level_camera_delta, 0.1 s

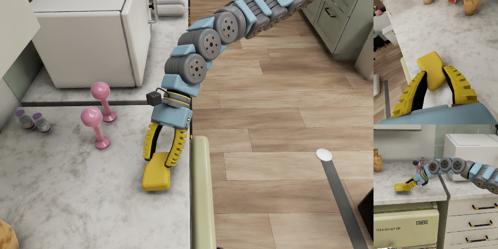R -75 503 342, -29 63 -72, -93 0 37, 35. Base. Camera 1394, -2 74 67, 100 2 0

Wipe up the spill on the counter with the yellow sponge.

R507501469500488500497 B500500500
